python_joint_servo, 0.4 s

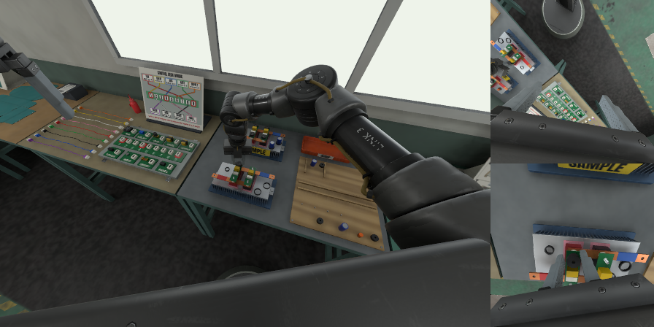R joints 92 -3 -122 64 -62 15 -12, 590 -45 945, 0 0 -100, -14 -99 0, 30. L joints 161 37 -131 115 -79 51 165, 400 321 1362, 0 0 -100, -22 98 0, 110. Torso joints 845. Base. Camera 125 -10 1534, 61 -8 -79, -14 -99 0
right.servo_j([1.605, -0.060, -2.125, 1.111, -1.077, 0.266, -0.204])
right.gripper.move(0.030)
left.servo_j([2.807, 0.643, -2.283, 2.002, -1.383, 0.887, 2.877])
left.gripper.move(0.110)
torso.move(0.845)
base.move(0.000, 0.000, 0.000)

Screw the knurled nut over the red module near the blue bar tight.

right.servo_j([1.612, -0.066, -2.145, 1.119, -1.061, 0.277, -0.330])
right.gripper.move(0.017)
left.servo_j([2.807, 0.643, -2.282, 2.002, -1.383, 0.887, 2.878])
